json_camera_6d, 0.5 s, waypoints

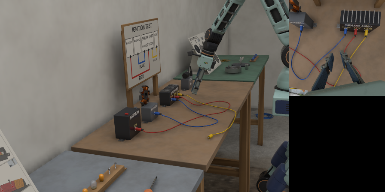R 258 -35 1766, -28 92 29, 6 -28 96, 27. Base. Camera 1414, -7 -96 -27
{"arm": {"position": [0.258, -0.035, 1.766], "rotation": [-0.957, -0.288, -0.021, 0.063, -0.280, 0.958], "gripper": 0.027}, "base": [0.000, 0.000, 0.000]}

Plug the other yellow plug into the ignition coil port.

{"arm": {"position": [0.265, 0.011, 1.602], "rotation": [-0.836, -0.133, -0.532, -0.500, -0.211, 0.840], "gripper": 0.027}, "base": [0.000, 0.000, 0.000]}
